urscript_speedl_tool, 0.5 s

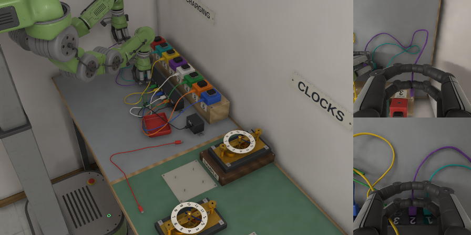R -182 1143 1499, -14 99 -7, -50 -1 87, 0, tips 18 -4 131, 18 5 132, -18 7 129, -18 -7 129. L -282 1018 1669, 0 100 0, -50 0 87, 0, tips 19 4 131, 18 -4 131, -18 -7 130, -18 8 130. Base. Camera 1966, 0 68 74, 100 1 0

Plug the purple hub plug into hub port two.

speedl(in_tool([0.027, 0.000, -0.020, 0.00, 0.02, 0.00]), a=5) # right
rq_move(209) # right
set_thumb([-0.001, -0.076, 0.043]) # right
set_index([0.000, 0.096, 0.065]) # right
set_middle([0.000, 0.087, 0.058]) # right
set_ring([0.000, -0.089, 0.059]) # right
speedl(in_tool([-0.001, -0.001, 0.000, 0.01, -0.01, 0.01]), a=5) # left
rq_move(255) # left
set_thumb([0.000, 0.000, 0.000]) # left
set_index([0.000, 0.000, 0.000]) # left
set_middle([0.000, 0.000, 0.000]) # left
set_ring([0.000, 0.000, 0.000]) # left
set_base([0.001, 0.000, -0.001])
